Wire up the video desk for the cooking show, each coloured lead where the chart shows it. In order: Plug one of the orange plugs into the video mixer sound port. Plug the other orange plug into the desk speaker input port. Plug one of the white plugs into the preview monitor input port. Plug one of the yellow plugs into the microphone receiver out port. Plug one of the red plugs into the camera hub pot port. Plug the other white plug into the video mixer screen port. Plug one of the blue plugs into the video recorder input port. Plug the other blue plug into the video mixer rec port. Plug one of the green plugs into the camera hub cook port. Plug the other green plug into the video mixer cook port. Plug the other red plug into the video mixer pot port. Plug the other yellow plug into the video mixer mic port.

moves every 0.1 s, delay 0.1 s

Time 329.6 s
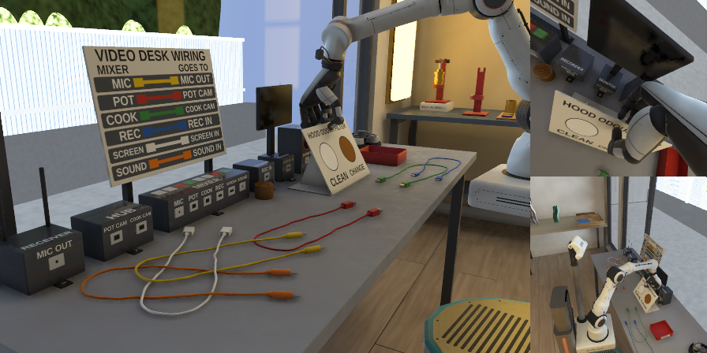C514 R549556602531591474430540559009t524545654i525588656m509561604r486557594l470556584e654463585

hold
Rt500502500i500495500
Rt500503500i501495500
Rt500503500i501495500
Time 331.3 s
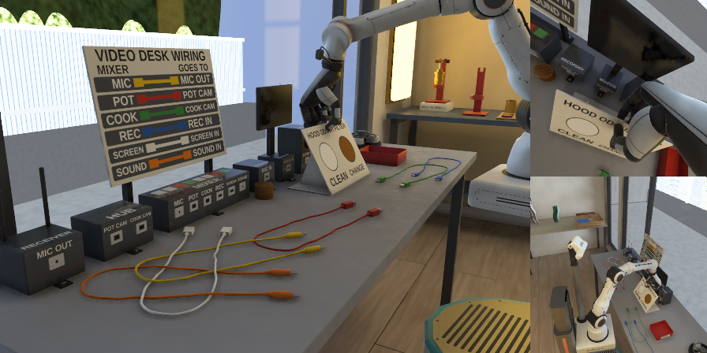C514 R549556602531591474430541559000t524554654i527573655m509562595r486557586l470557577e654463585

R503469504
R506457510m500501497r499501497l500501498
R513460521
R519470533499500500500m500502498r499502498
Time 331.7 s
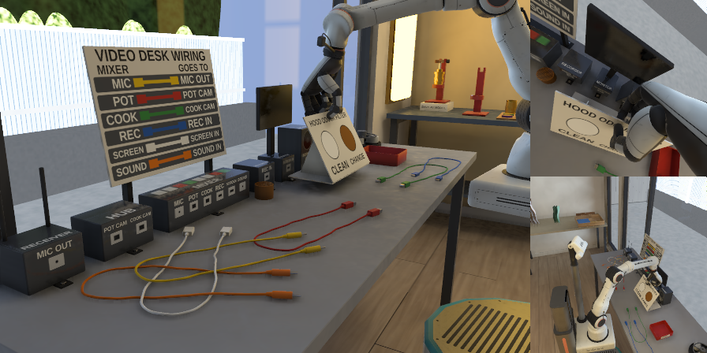C514 R550545603531592474430540559000t524554654i528573655m509562591r486558581l469558574e657461585

R524484541
R526492545
R527497545500500499500r500502499
R527498546
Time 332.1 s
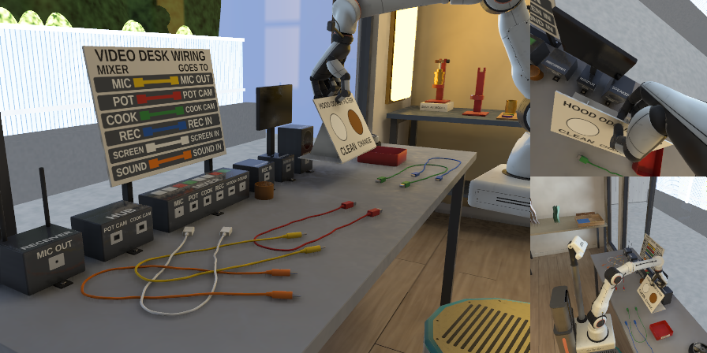C514 R559537620530591473430540559000t524554654i528573655m509564589r485560580l469559573e663459589

R527498545
R527499544
R527499545
R526498545
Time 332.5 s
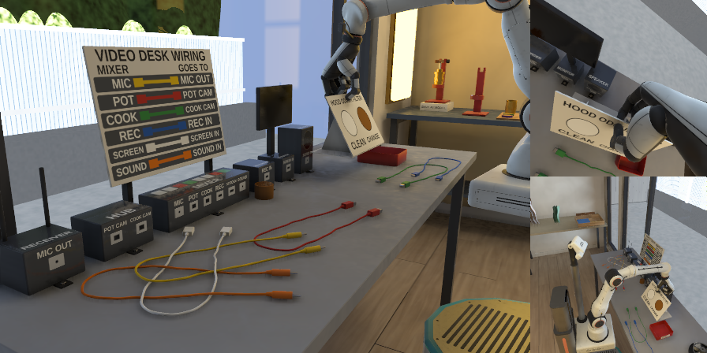C514 R571537639531591473430541559000t524554654i528573655m509564589r486561579l469559573e668458594

R525498546
R523499547
R514500548
R501500548
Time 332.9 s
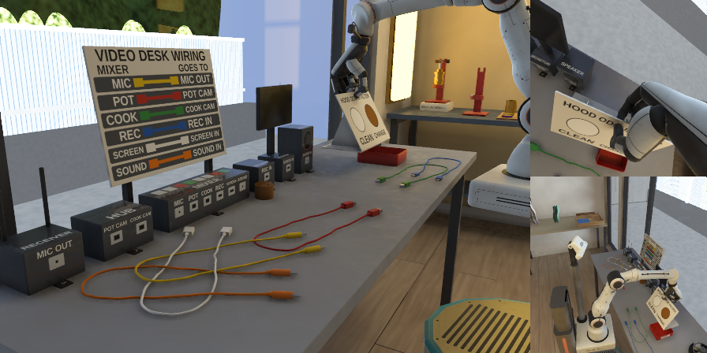C514 R581537660531591473430541559000t524554654i528573655m509564589r486561579l469559573e669459599

R486500544
R475501536
R468505529
R466513525
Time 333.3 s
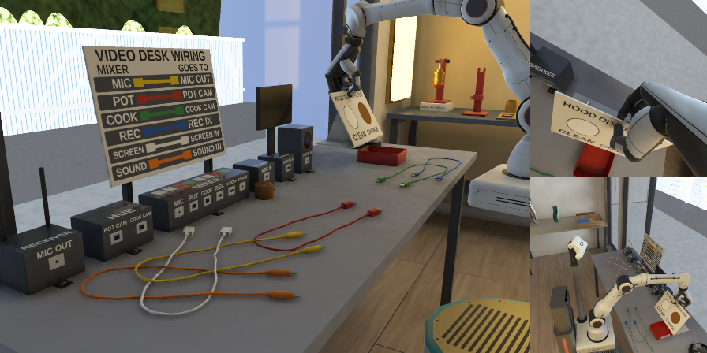C514 R576537679531591473430541559000t524554654i528573655m509564589r486561579l469559573e659468612

R472522520
R483531511
R492531504
R497525500
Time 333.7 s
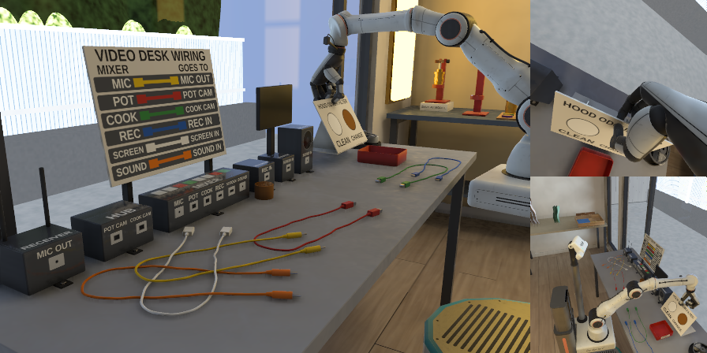C514 R565546688532591473431542559000t524554654i528573655m509564589r486561579l469559573e647481622

R500515500
hold
R501500499
hold
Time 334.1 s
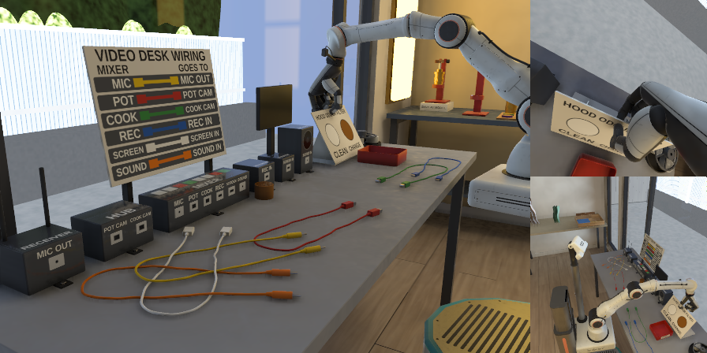C514 R564554688532591474430541559000t524554654i528573655m509564589r486561579l469559573e647482622

hold
hold
hold
R500499499
hold
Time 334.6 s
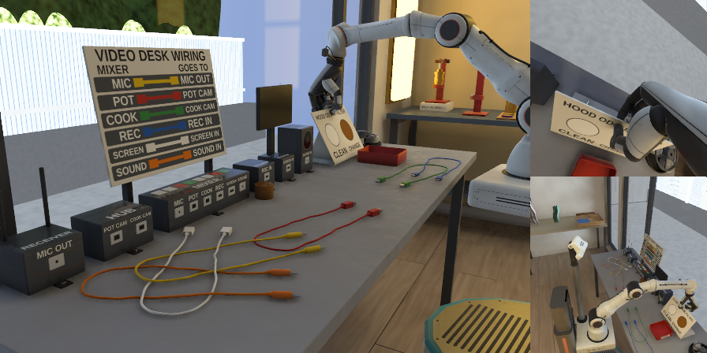C514 R563554688531591474430541559000t524554654i528573655m509564589r486561579l469559573e647482622

R501499499
hold
hold
hold
R501501500
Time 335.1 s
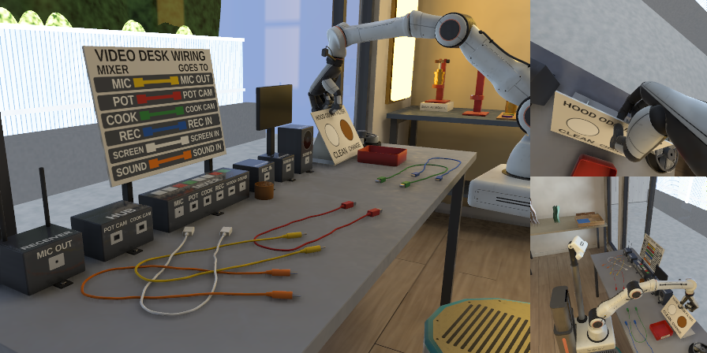C514 R563554688531591474430541559000t524554654i528573655m509564589r486561579l469559573e647482622

R501503500
R501504499
R501503499
R501503500
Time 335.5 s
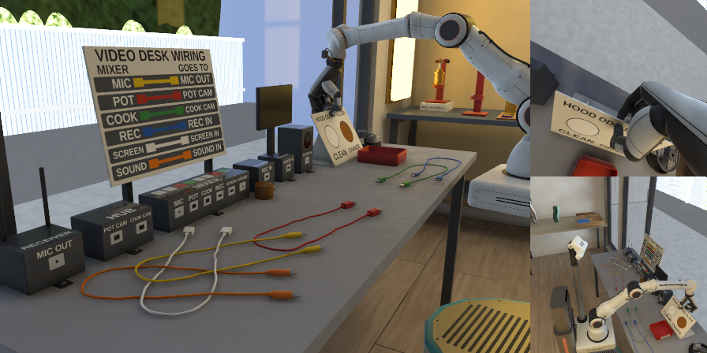C514 R563556688531591474430541559000t524554654i528573655m509564589r486561579l469559573e647482622

R501503500
R501499500
hold
hold
hold
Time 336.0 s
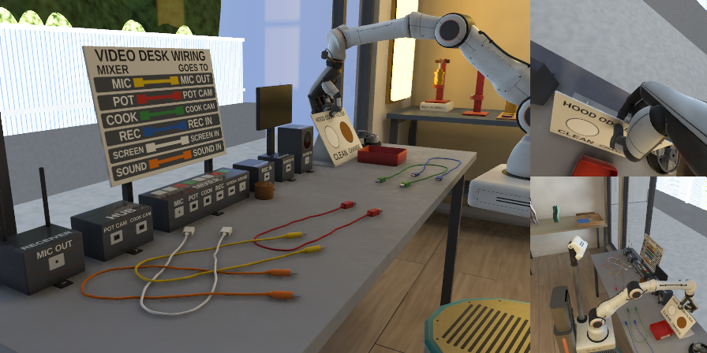C514 R563556688531591474430541559000t524554654i528573655m509564589r486561579l469559573e647482622

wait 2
R502499500t503513494i502489493
Rt501504498i501497498
Rt500499500i500501500
Rt500498500
Rt500498500i500502500
Rt500497500i500502500
Rt500494500i499509500m500499503r500499502l500499502
Rt500489501i497515501m500499508r500498506
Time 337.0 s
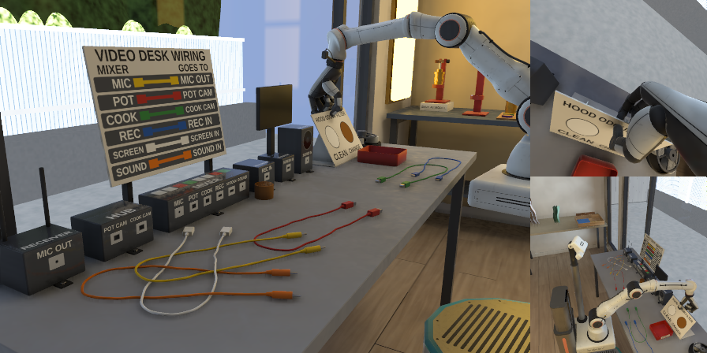C514 R564556688531591474430541559000t524551654i528575655m509564589r486561579l469559573e647482622

Rt500493500m500499508r500498505l501497507
Rt500497500i498507501m500500509r500498509l501499504
Rm500500508l501499503
Rm500499507r500499507l500500502
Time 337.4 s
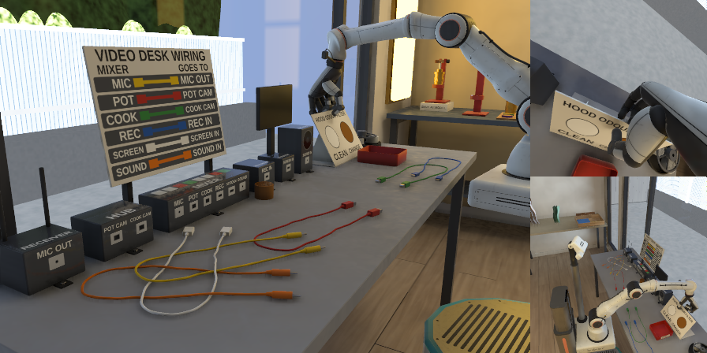C514 R564556688531591474430541559013t524542654i525590656m509563598r486558586l469556578e647482622

Rm500500503r500500503l500500502
Rm499500503r500500503l500500502
Rl501500502
Rm499500503l501500502
Rl501500502
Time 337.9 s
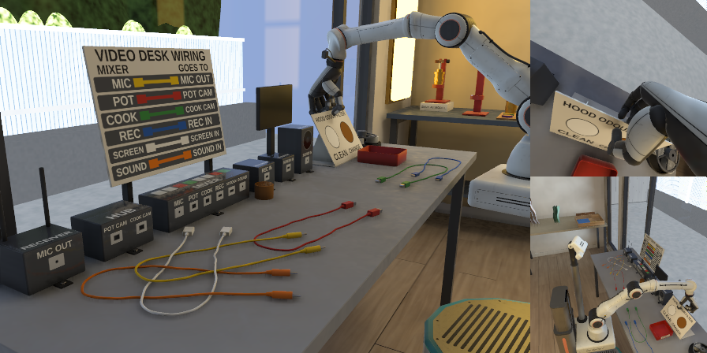C514 R563555688531591474430541559012t524543654i525590656m509561604r486557594l469556582e647482622

R501500500m500501503l500500502
R499497501
R497493502l500499501
R494486503l501499501
R492482504m500500499
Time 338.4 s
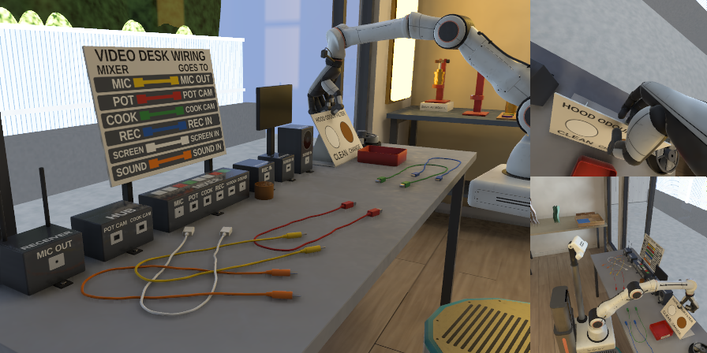C514 R563554689531591474430541559012t524543654i525591656m509562607r486557594l469556584e646483623

R493483504
R494486504
R496489503
R498492502
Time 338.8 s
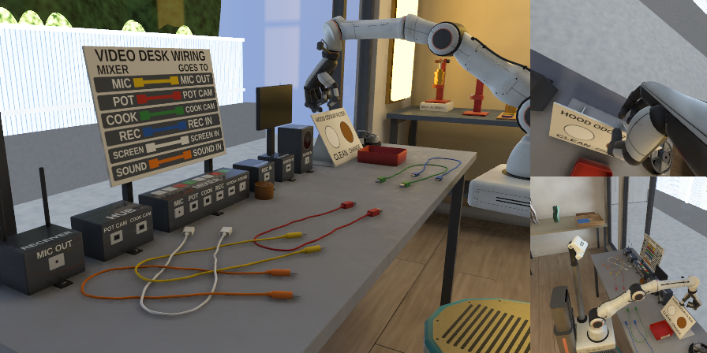C514 R559547691531591474430540559012t524543654i525591656m509562606r486557594l470555585e643489625

hold
hold
hold
R501497499
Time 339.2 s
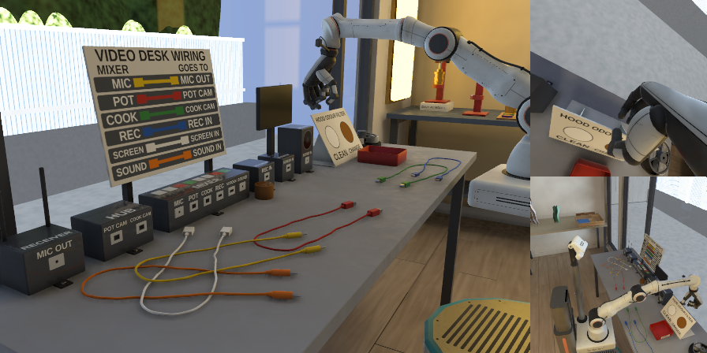C514 R558545691531591474430541559012t524543654i525591656m509562606r486557594l470555585e641491626

R501489498t500501500i500499500
R501481495500501500500t501506498i501495498m500500497r500500497l500501498
R501478486500502501500t500501500i500499500m500500499r500500499l500501500
R500480476500504502500t501505499i501495498m500500498r500500497l500500498
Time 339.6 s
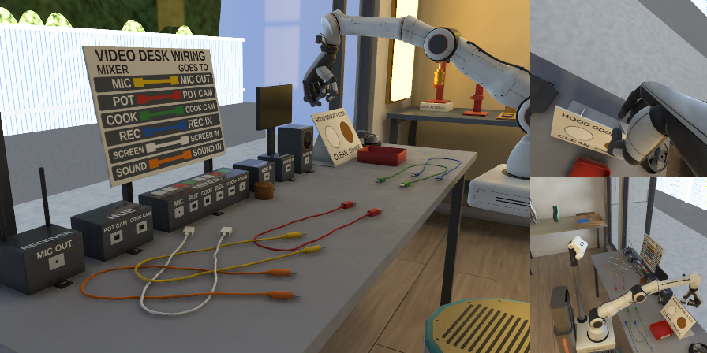C514 R558541691531591474431541559010t524544654i525589656m509562605r486557594l470555584e641492626

R500486469500505502500t500498501i500500501m500500502r500500501l500499501
R500492464500506502500t500502499i500497499m500501500r499500500l501500500
R501496461501507503500t499498501i499502501m500500502r500500502l500500502
R501497456502508503500
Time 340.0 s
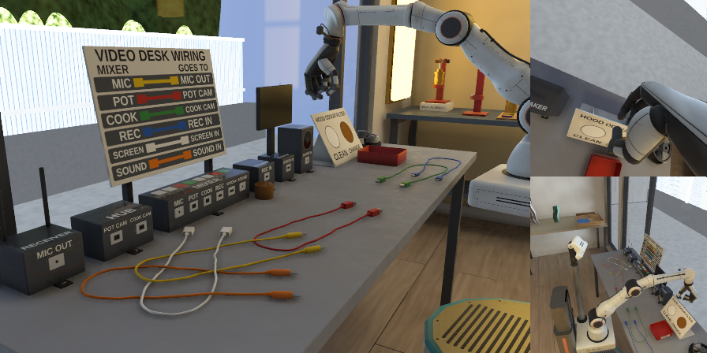C514 R558536678526592472434539564007t525546654i525587656m509562604r486557593l470555584e647478617

R501498454502509503500t500498501l500500501
R500498453502509504500
R500498453502509504500
R500498453502509504500
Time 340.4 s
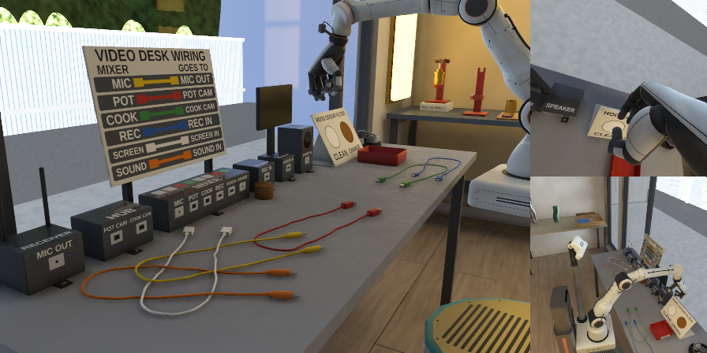C514 R557536658517594471441533574009t524545654i525589656m509561605r486557594l470556585e657465602

R500498453502509504500
R501498453502509504500
R501498454502508504500
R501499455502508504500
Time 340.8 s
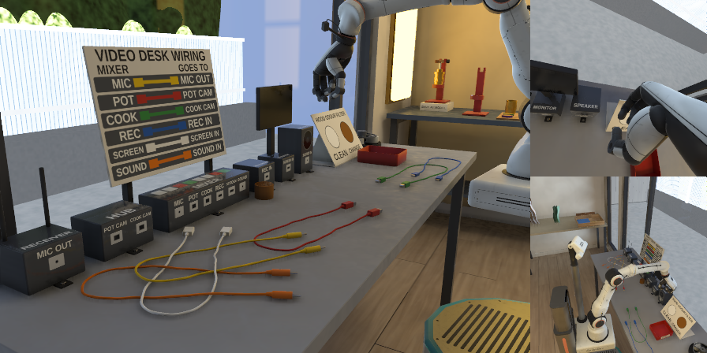C514 R556536638507596473450527582009t525545654i525589656m509561605r486557594l470556585e666458591

R500499455502508504500
R501499456501508504500
R501498462501507503500
R501499471501505502500
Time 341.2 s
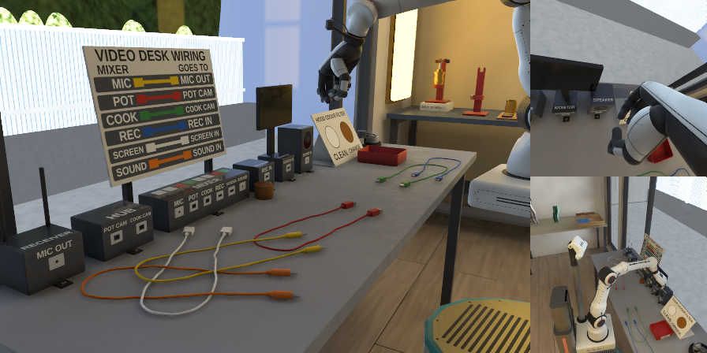C514 R555536619497597475459521589009t525545654i525589656m509561605r486557594l470556585e674455583

R501499484500502501500
hold
hold
hold
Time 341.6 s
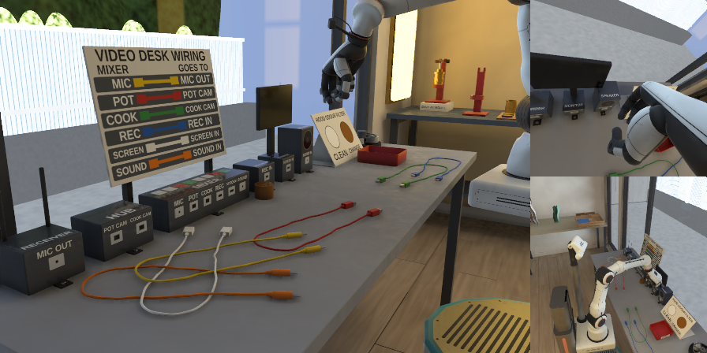C514 R555536610494597477463519591009t525545654i525589656m509561605r486557594l470556585e676454581

hold
R501499500 B499503500
B498508500
B497515500
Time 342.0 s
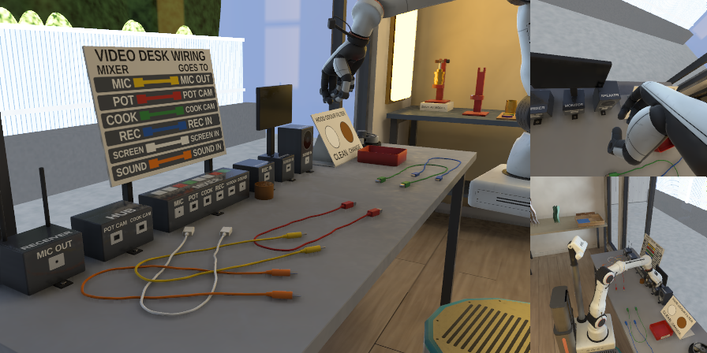C514 R555536610494597476463520591009t525545654i525589656m509561605r486557594l470556585e676454581

B495521500
B493526500
B492531500
B491537500
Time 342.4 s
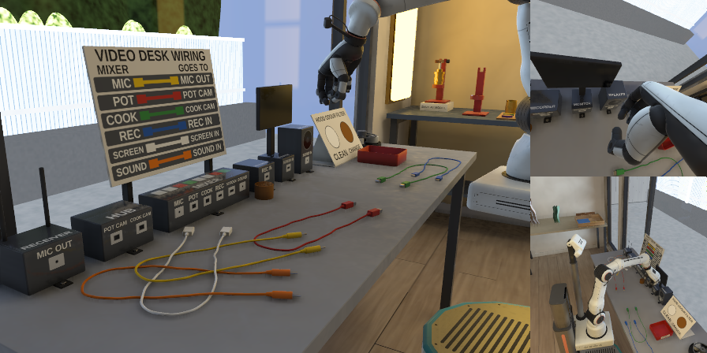C514 R551536603494597476463520591009t525545654i525589656m509561605r486557594l470556585e672454573

B490542499
B489547499
B487551500
B486555500
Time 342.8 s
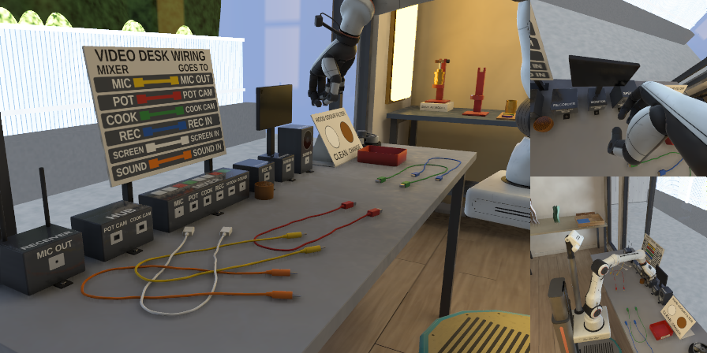C514 R542536587494597476463520591009t525545654i525589656m509561605r486557594l470556585e663454557

B485558500
B485562500
B484566500
B484567500
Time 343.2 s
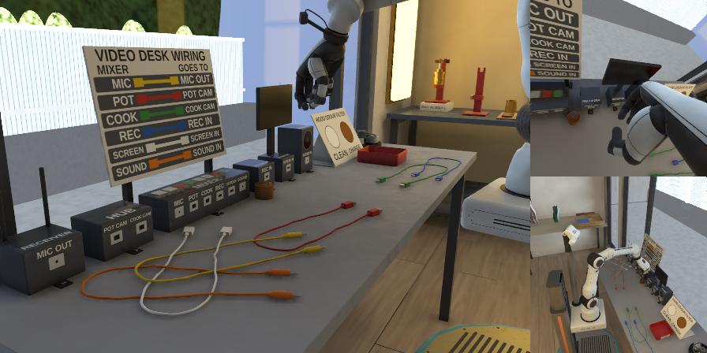C514 R530536563494597476463520591009t525545654i525589656m509561605r486557594l470556585e651454534

B483568499
B482571499
B482571500
B482572500
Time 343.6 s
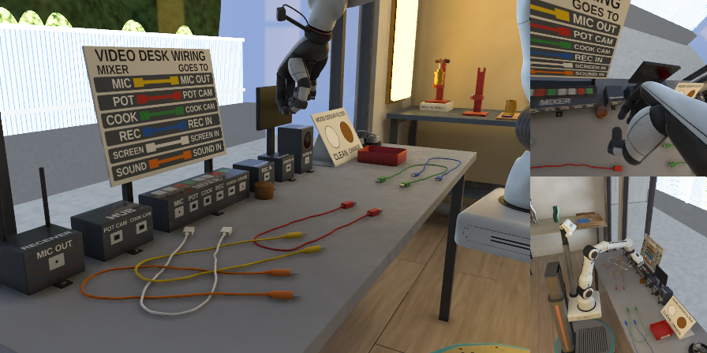C514 R516536536494597476463520591009t525545654i525589656m509561605r486557594l470556585e637454507

B483571500
B483571500
B483569500
B483566499
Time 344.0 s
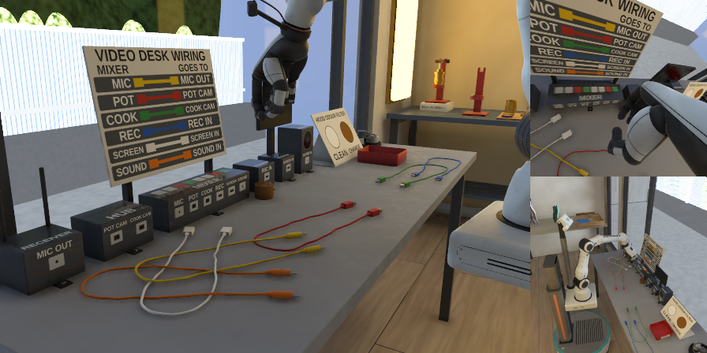C514 R501536508494597476463520591009t525545654i525589656m509561605r486557594l470556585e621454478

B484565499
B485562500
B485560500
B486556500
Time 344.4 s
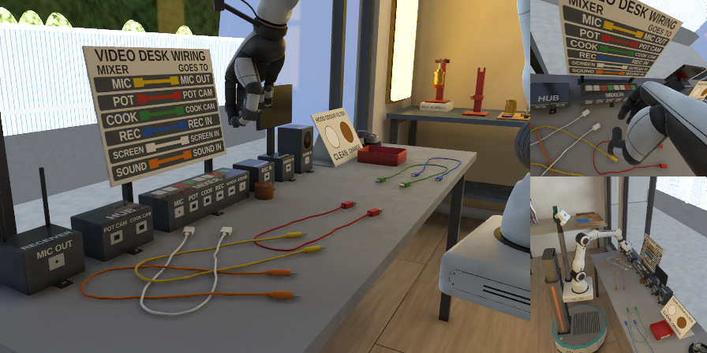C514 R487536482494597476463520591009t525545654i525589656m509561605r486557594l470556585e608454452

B487551500
B488547500
B490543500
B491538500
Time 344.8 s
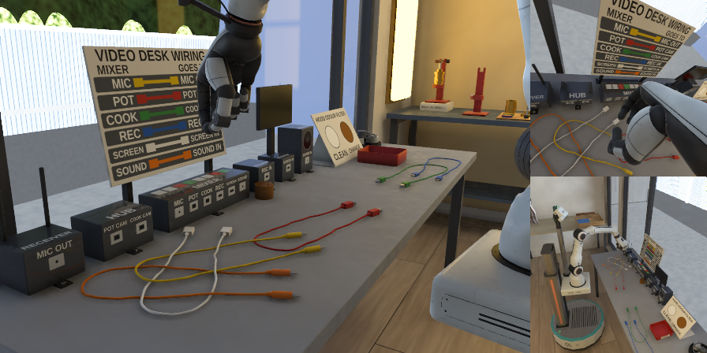C514 R476536461494597476463520591009t525545654i525589656m509561605r486557594l470556585e597454431

B492532500
B493527499
B495521499
B496515500
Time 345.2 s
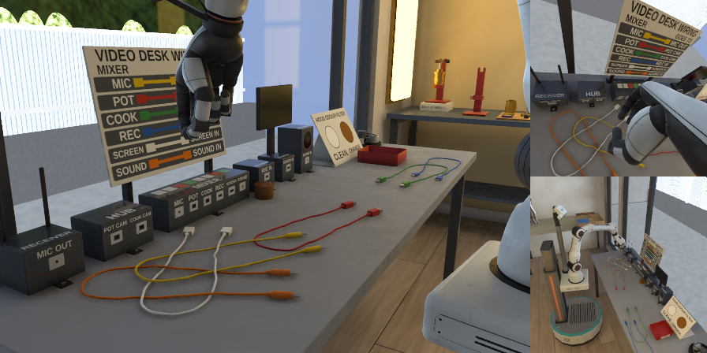C514 R469536448494597476463520591009t525545654i525589656m509561605r486557594l470556585e590454418

B498510500
hold
hold
hold
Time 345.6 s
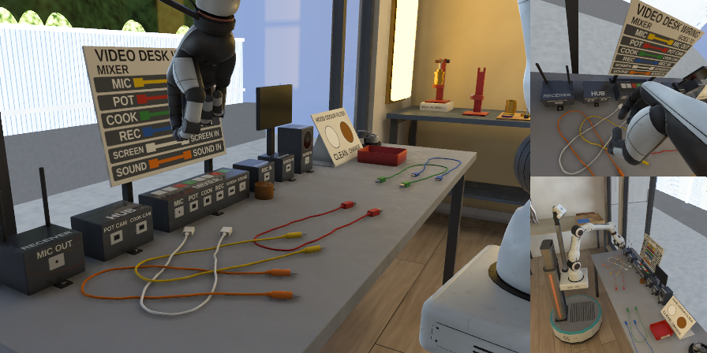C514 R467536444494597477463520591009t525545654i525589656m509561605r486557594l470556585e587454414

hold
hold
R501506492
R502514483500501501500
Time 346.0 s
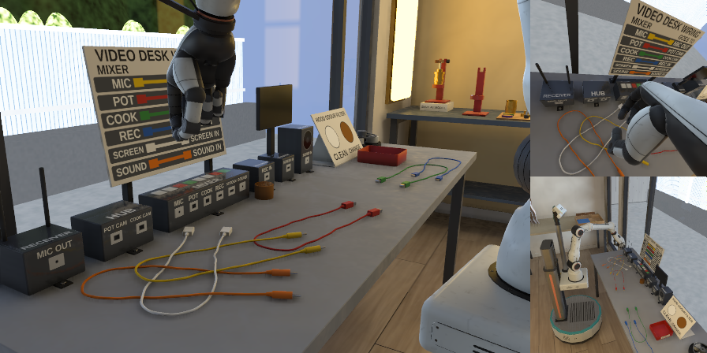C514 R467536444494597476463520591009t525545654i525589656m509561605r486557594l470556585e587454414

R502520476501503502500
R502521473502506503500
R502522472502508503500
R502522473502509504500
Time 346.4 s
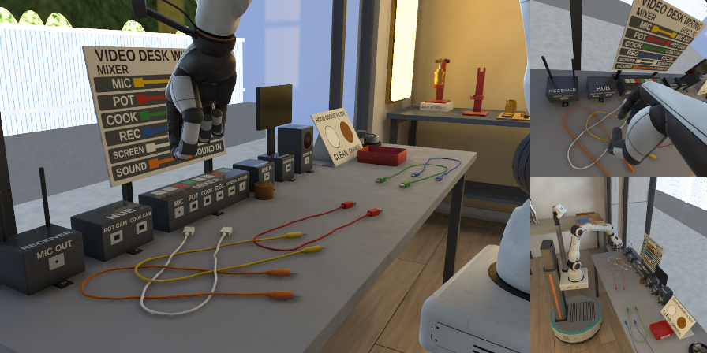C514 R467544435490597478467518593009t525545654i525589656m509561605r486557594l470556585e588454412

R502521474502509504500
R502522473503509504500
R502524472503509503500
R502524471503510503500
